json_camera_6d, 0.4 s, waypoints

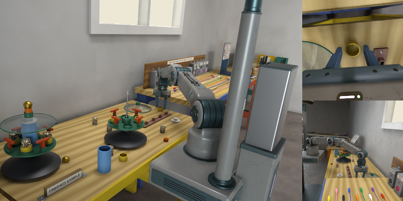R 64 40 1719, -8 95 29, 83 23 -52, 51. Base. Camera 570, 7 -95 -29
{"arm": {"position": [0.064, 0.040, 1.719], "rotation": [0.558, -0.201, 0.805, 0.826, 0.225, -0.516], "gripper": 0.051}, "base": [0.000, 0.000, 0.000]}

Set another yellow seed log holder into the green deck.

{"arm": {"position": [0.064, 0.048, 1.721], "rotation": [0.557, -0.202, 0.805, 0.827, 0.226, -0.516], "gripper": 0.051}, "base": [0.000, 0.000, 0.000]}
